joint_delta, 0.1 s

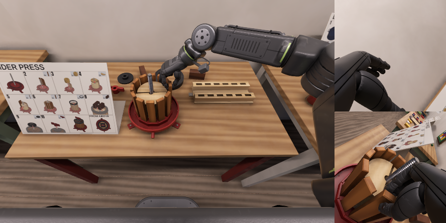R joints 94 30 -98 88 119 -53 -42, 520 -8 197, 0 3 -100, 0 100 3, 7, tips 13 27 104, 20 46 106, 6 48 105, -9 36 47, -19 35 42. L joints 85 106 -64 114 126 -37 -25, 451 405 419, 55 -27 -79, -71 34 -62, 81, tips 13 10 103, 18 -89 104, 3 -90 105, -11 -90 102, -24 -88 86. Torso joints 684. Base. Head 0 54. Camera 126 2 584, 58 0 -81, 0 -100 0

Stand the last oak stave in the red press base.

R489497501491502501492493t501513496i498492497m499495497r500500500l500500500 B500500500
